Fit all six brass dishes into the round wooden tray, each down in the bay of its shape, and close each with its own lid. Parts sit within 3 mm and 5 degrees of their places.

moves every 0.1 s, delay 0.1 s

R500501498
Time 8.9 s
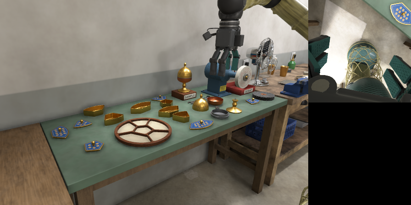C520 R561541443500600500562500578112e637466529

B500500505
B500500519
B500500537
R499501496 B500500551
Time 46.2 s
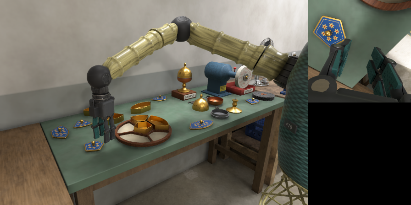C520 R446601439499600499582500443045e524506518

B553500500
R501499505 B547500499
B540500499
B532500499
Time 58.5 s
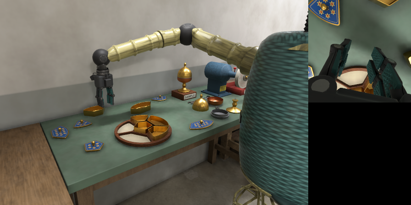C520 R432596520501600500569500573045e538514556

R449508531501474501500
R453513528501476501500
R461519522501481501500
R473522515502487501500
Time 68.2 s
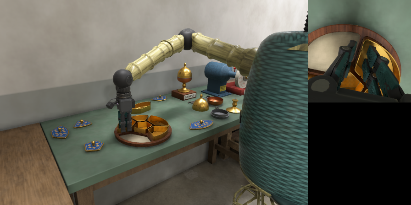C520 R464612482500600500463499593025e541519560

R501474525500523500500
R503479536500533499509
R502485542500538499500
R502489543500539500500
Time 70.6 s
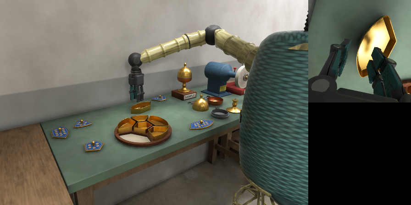C520 R471606566500600500574500433045e581514582

R498503499500500500477
R499508501
R500515503501501500500
R500521503
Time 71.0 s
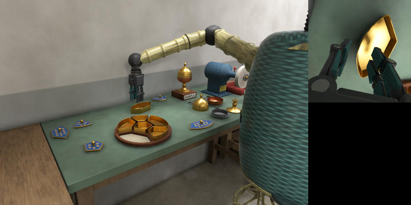C520 R471608567500600500574500433045e581515582

R499523501
R499519499
R499512499
R499506500
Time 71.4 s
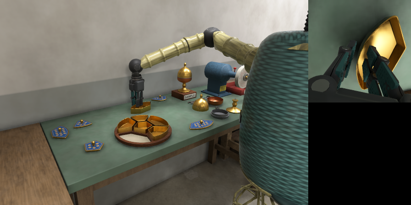C520 R472616567500600500573500432022e580517582

hold
hold
R499501500500500500478
hold
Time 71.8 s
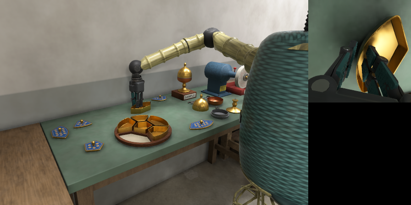C520 R472617567500600500573500432022e580518582

hold
R498502499
hold
hold
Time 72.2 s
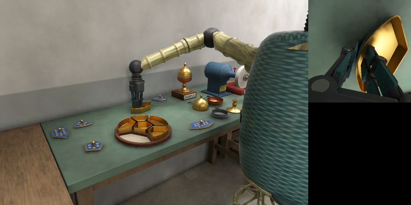C520 R472617567500600500573500432010e580518582

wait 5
R499501500
R500501500
hold
hold
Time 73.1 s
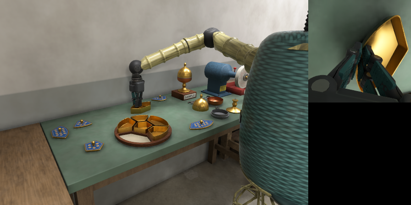C520 R472617567500600500573500432005e580518582

hold
R499494500
R499486498500499500500
R499477489500495500500
R499471478500489499500
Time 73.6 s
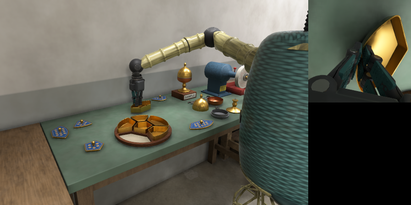C520 R472614567500600500574501432005e581517582

R498473463500482499500
R498478451500476499500
R499484446500473499500
R499488445500472499500
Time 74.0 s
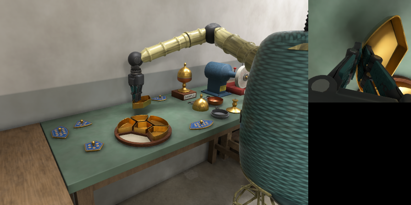C520 R472602552500600501589501454005e580511580

R499491444500471500500
R499493444499471499500
R499495443499471499500e493498496
R499496443500471499500e491498495
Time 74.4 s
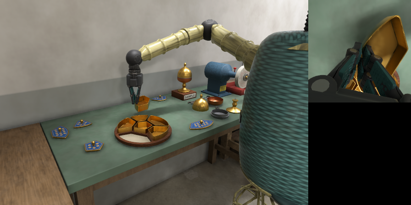C520 R472598528499600501600501495005e572506576

R499497444500471499500
R499498444499472499500
R499500444499472499500
R499502443500471500500
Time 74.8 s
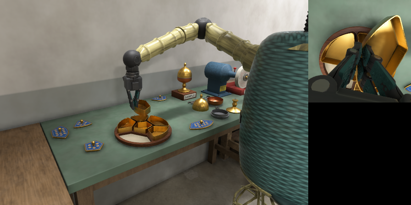C520 R473596503500600501592500539005e561505569

R499504443500471500500
R499505444500472499500
R499508448500474499500
R499512452499476500500
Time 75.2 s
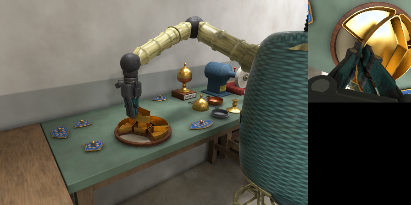C520 R473597478500600501567499574005e547503559

R499516462499480500500
R499518473500486500500
R498516485500493500500
R499512494500497500500
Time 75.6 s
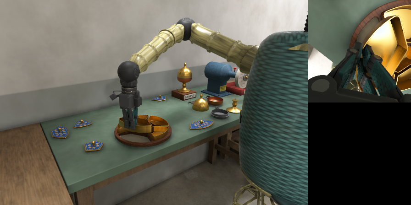C520 R473603461500600501541499591005e536506551

R499507499
R499503500
hold
R499501500
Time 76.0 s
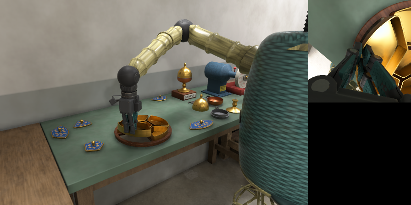C520 R473606460499600500539500592005e534508550

hold
hold
hold
hold
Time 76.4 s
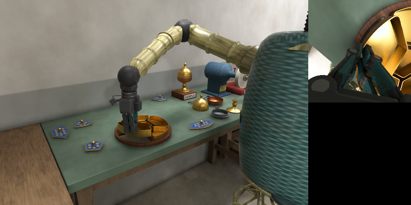C520 R473606460499600500539500592005e534508550

R499504500501500499500
R499507499
R499511499e508504510
R499512499
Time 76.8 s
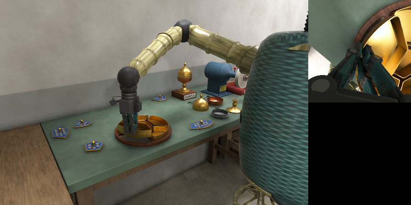C520 R473607460500600501539499592005e533508549

R499512500
R499511500
R499510499
R498509499
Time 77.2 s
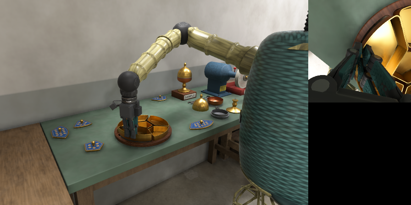C520 R473612460500600501539499592005e532511549

R498508500
R499508500
R499505500
R499503499
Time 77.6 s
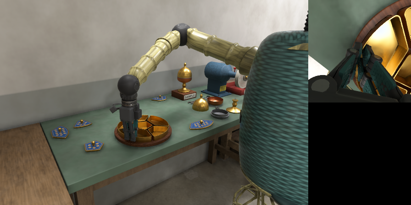C520 R473615460500600501539499592005e531513549

R499503499
hold
hold
R499501499
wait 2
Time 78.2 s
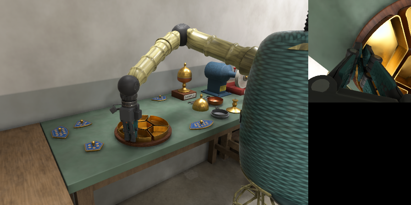C520 R473615460500600501539499592005e531513549

hold
R499502500500500500514
R499502500500500500510
hold
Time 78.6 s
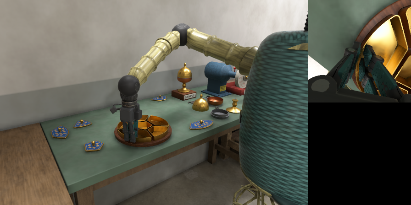C520 R473615460500600501539499592018e531513549

hold
R498499499500500499529
R498493500
R496485500500501500500
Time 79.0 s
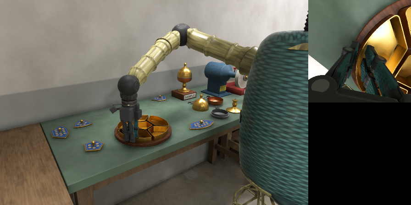C520 R473614460501600501539499592024e531513549

R491476500500504500500
R481473499500510500500
R466477498500519500500
R454483498500526499500
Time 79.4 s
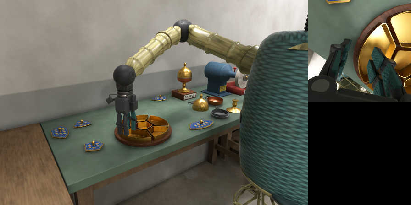C520 R468603460500600501549499587045e532508548

R448489498500530500500
R447495498500530501500
R448502498500530501500
R453509499500527501500
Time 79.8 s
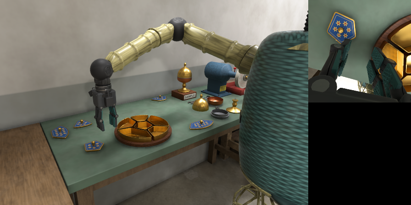C520 R445599459501600500582499558045e524506538

R463517499500521501500
R476520500500515501500
R489518502500508501500
R499511504
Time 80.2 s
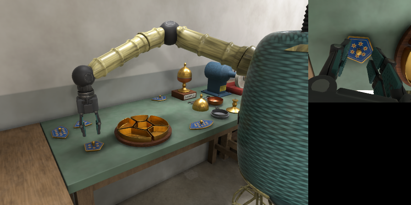C520 R430606457502600501595498531045e517510530

hold
hold
hold
hold
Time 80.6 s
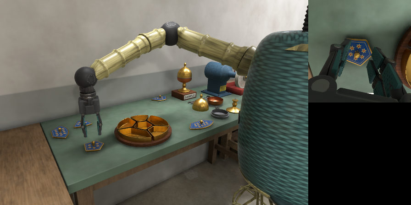C520 R432607459500600500595500531045e517511531

hold
hold
R497504498
R498504498
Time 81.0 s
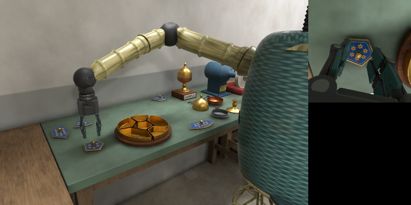C520 R431607458501600500595499531045e516512530

hold
hold
hold
hold
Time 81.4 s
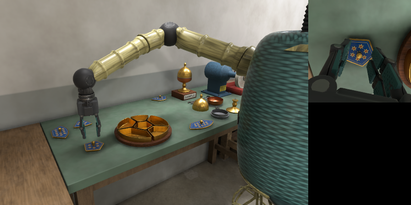C520 R431608458500600500595500531045e517511531

R499509498500500500483
R500517499
R500523500
R499523500
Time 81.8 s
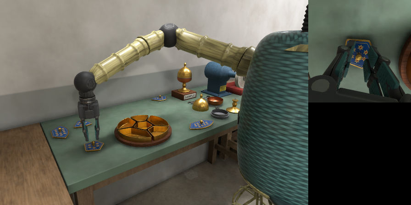C520 R431612458500600500595500531028e517513531

R500517500
R500511500500500501500
R500506499
hold
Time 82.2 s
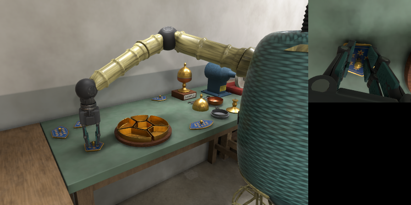C520 R431619458500600500595500531028e515517531

hold
R499503500500500500472
hold
hold
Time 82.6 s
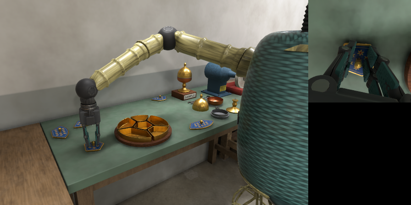C520 R431618458499600500595501531018e516516531

R500503499
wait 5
R501503500
R502502501
hold
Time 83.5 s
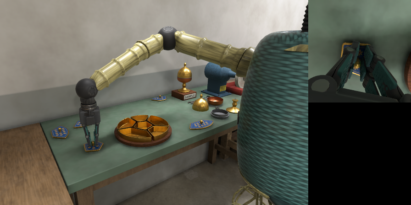C520 R431618458499600500595501531013e516516531

hold
hold
R500496499
R502487501
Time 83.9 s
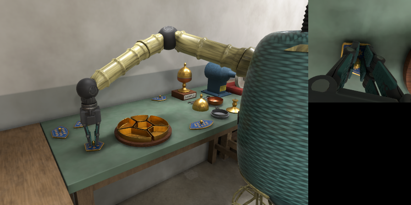C520 R432618459499600500595501531013e516516531

R509478505500497500500
R517473510500492500500
R529475518500487500500
R541481525500482499500
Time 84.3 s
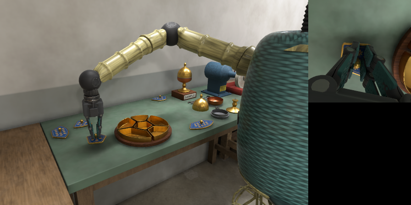C520 R436608461499600500593501536013e521510536

R546485529500480499500
R547489530500479499500
R548493529500479499500
R547496529501479499500
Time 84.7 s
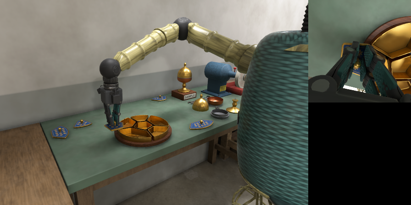C520 R455600473498600499579502562013e538505552

R544501528501480498500
R540507525501481498500
R528514518501485498500
R516519510501489498500
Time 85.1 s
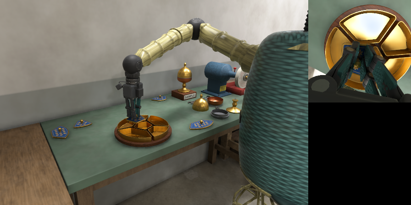C520 R476599487498600499557502582013e554506566

R506518502
R502512500500498499500
R501506502
R501504502
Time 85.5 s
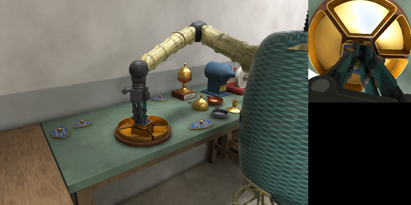C520 R481605489500600500548500588013e557509569

hold
hold
R496502498
hold
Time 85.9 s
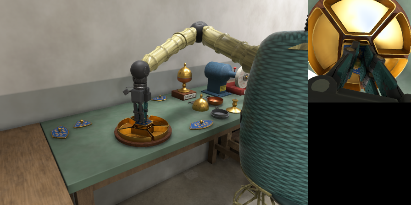C520 R482606490499600499548501588013e558509569

hold
hold
R499500500
R498500500
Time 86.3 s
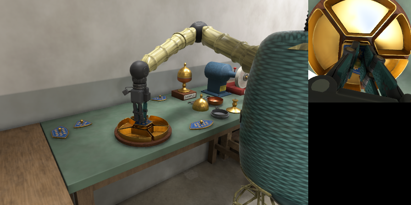C520 R482606490500600499548501588013e557510569

hold
hold
R498503499
R498505499
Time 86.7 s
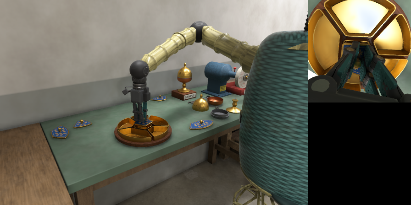C520 R482605490500600499548501588013e557509569

R498506499
R498506500
R499506500
R499506500
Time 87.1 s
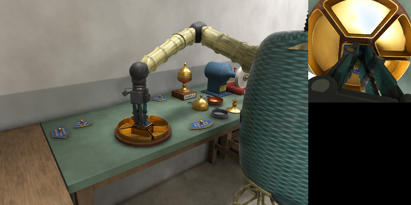C520 R481607490500600499548501588013e557510569

R499506500
R498505500
hold
hold
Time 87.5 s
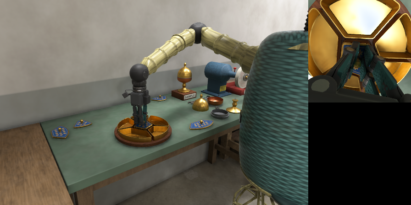C520 R481609490500600499548501588013e556511569

R499501499
hold
hold
hold
R499502500500500500514
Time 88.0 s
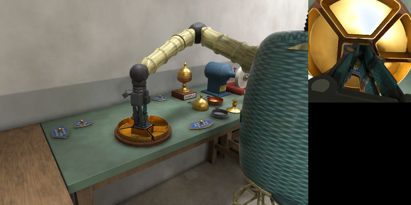C520 R481609490500600499548501588013e556511569

R499502500500500500505
hold
hold
R498497499500500500526
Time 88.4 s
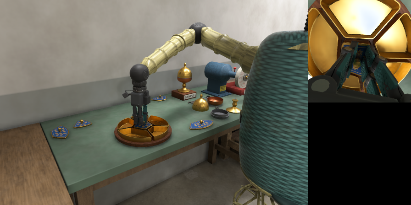C520 R482609490500600499548501588018e556511569

R498491500
R494483500501503500500
R485476500501508500500
R471475499500514499500
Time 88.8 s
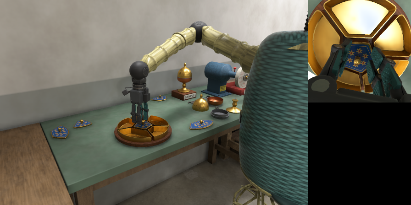C520 R481605490499600500549501587045e557509568

R455480499500521500500e493493493
R446486499500526500500e485495488
R444492500500529500500
R443495500500529500500
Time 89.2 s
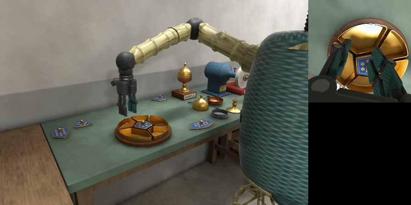C520 R464595490500600500573500569044e549505561

R443498500500529500500
R443500500500529501500
R443502500500529501500
R443503500500529501500
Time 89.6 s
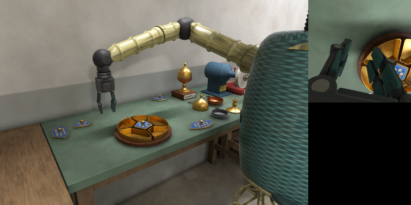C520 R439593490500600500595500530044e534505549

R442505500501529501500
R442508500501529501500
R443510500501529501500
R444512501500528501500
